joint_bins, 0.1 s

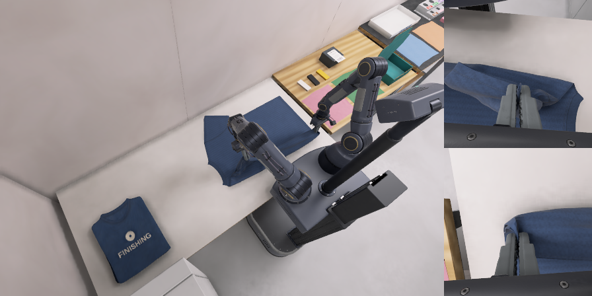R joints 3 33 -16 131 -33 25 15, 280 -273 66, -18 0 -98, -1 100 0, 3. L joints 12 38 10 104 -25 76 19, 338 237 153, -56 0 -83, 0 100 0, 4. Torso joints 573. Base. Camera -42 714 1355, 37 -29 -88, -56 -83 4

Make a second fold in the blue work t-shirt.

127 129 126 128 126 123 130 0 128 141 126 115 128 135 126 1 128 128 128 128
